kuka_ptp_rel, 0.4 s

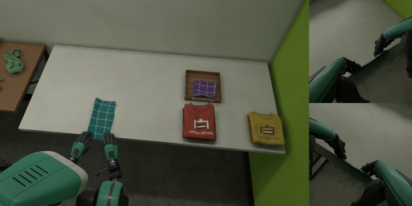R joints -8 0 -13 97 -26 16 23, 509 -56 764, 80 29 -52, 50 16 85, 96, tips 15 -9 124, 21 102 125, 4 102 125, -13 103 121, -28 101 104. L joints 51 41 -101 97 -73 -63 130, 504 50 765, 80 -29 -52, -49 18 -85, 96, tips 15 8 124, 21 -102 125, 4 -103 125, -12 -103 122, -28 -101 104. Torso joints 231. Base. Camera -207 -373 2262, 57 3 -82, 9 -100 2

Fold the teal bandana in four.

R: PTP_REL {A1 -0.67, A2 0.09, A3 0.01, A4 0.59, A5 0.03, A6 0.08, A7 -0.09}
R: GRIP(80.5)
R: SET_index({index_x -0.3, index_y 1.1, index_z -0.5})
R: SET_middle({middle_x 0.2, middle_y 1.0, middle_z -0.3})
L: PTP_REL {A1 -0.27, A2 0.28, A3 -0.03, A4 0.61, A5 -0.13, A6 -0.28, A7 -0.34}
L: GRIP(93.7)
L: SET_index({index_x -0.6, index_y 0.9, index_z -0.4})
